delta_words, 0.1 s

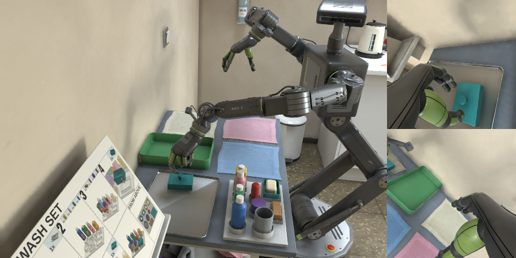R 197 476 1425, 0 100 0, -100 0 -5, 96, tips 15 -12 123, 21 106 124, 4 106 125, -13 107 122, -28 104 102. L -35 731 1075, 1 100 1, 83 -1 56, 44, tips 15 -18 125, 24 -77 125, 7 -76 126, -10 -40 66, -21 -39 59. Base. Camera 818, 0 47 88, 100 -1 0

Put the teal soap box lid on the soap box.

R right 0 L left 5 down 2 tipaway 0 close 1t500501500r500500500l501500500 B500500500
